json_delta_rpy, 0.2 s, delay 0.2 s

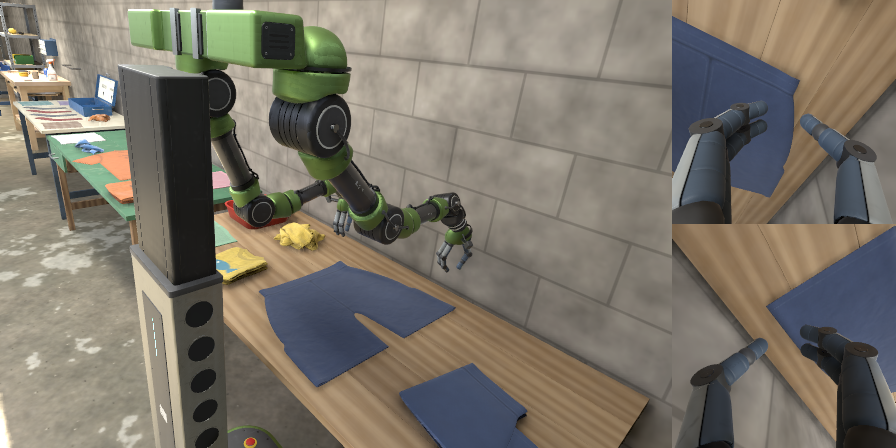R 748 -190 172, 0 0 -100, -91 42 0, 35, tips 0 -27 145, 12 26 147, -12 26 147. L 629 231 172, 0 0 -100, 94 34 0, 36, tips 0 27 146, 12 -26 146, -12 -26 146. Base. Camera -430 -879 850, 62 68 -39, 76 -65 7

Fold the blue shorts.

{"right": {"position": {"x": 0.0, "y": 0.0, "z": -21.0}}, "left": {"position": {"x": 0.1, "y": -0.1, "z": -21.7}, "grip": 0.29}}
